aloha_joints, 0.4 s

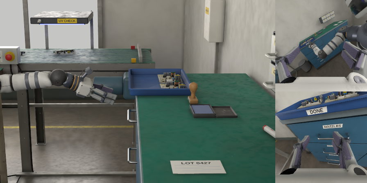R joints 102 -3 -96 95 -49 32 -14, 421 -706 813, 24 -90 -37, -96 -16 -21, 70. L joints 145 46 85 96 6 -62 83, 357 7 1090, -36 -93 -11, -83 37 -41, 120. Torso joints 331. Camera -1438 -782 1322, 97 -2 -26, -2 -100 0
[2.530, 0.800, 1.483, 1.680, 0.104, -1.079, 1.444, 1.00, 1.787, -0.059, -1.683, 1.655, -0.847, 0.556, -0.253, 0.59, 0.331]

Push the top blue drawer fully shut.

done
